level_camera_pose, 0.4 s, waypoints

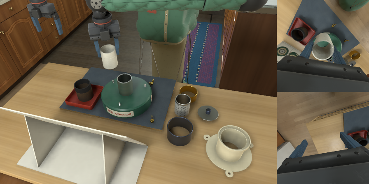R -438 439 916, 0 100 0, 94 0 -34, 110. L -147 455 726, 0 100 0, 98 0 17, 61. Camera 663, -4 68 73, 100 6 0
R390610479500600500594500466110 L463614432500600500598500517061

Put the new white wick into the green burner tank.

L476614415500600500598500517058
